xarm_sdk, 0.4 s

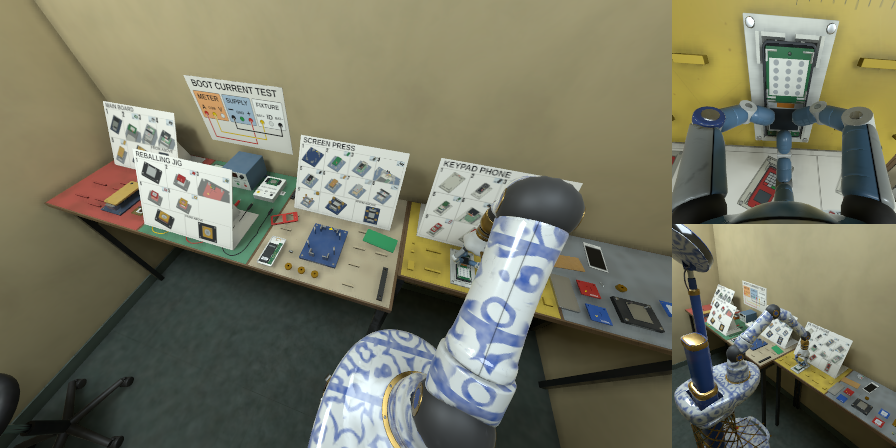R 540 -156 24, 0 0 -100, 48 88 0, 23, tips 0 -20 132, 16 9 132, -16 10 132. Base. Camera 15 171 726, 62 17 -77, 27 -96 0
arm.set_servo_cartesian([540.2, -155.7, 23.5, -179.9, -0.2, 151.2])
arm.set_gripper_position(135)
arm.move_thumb(0.0, -20.1, 132.1)
arm.move_index(16.2, 9.4, 132.1)
arm.move_middle(-16.3, 9.5, 132.0)
base.move(0.0, 0.0, 0.0)

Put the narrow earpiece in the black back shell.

arm.set_servo_cartesian([519.1, -155.2, 53.1, -180.0, -0.2, 151.2])
arm.set_gripper_position(153)
arm.move_thumb(0.0, -21.4, 132.1)
arm.move_index(18.0, 10.2, 132.7)
arm.move_middle(-17.9, 10.6, 132.7)
